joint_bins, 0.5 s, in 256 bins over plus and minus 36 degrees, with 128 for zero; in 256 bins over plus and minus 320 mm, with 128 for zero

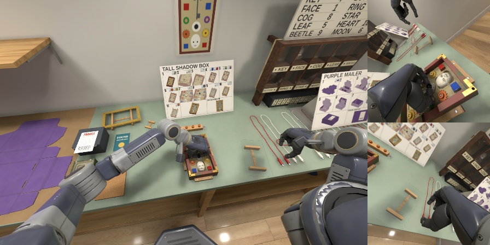R joints 98 34 -47 118 46 -100 -11, 341 -450 142, 0 0 -100, 98 -20 0, 24, tips 15 19 124, 15 74 125, 7 43 74, -10 40 66, -21 39 59. L joints 5 52 -70 74 71 -61 -37, 428 -139 24, 0 -5 -100, 3 100 -5, 4, tips 18 -33 106, 19 -59 108, 7 -44 64, -10 -42 57, -22 -41 52. Torso joints 558. Base. Camera 111 -15 619, 67 -11 -74, -17 -99 0

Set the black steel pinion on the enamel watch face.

128 128 128 128 128 128 128 64 128 128 128 128 128 128 128 128 128 128 128 128 128 128 128 128 128 128 128 128 128 128 25 128 130 129 128 125 128 128 128 128 128 128 128 128 128 128 128 128 128 128
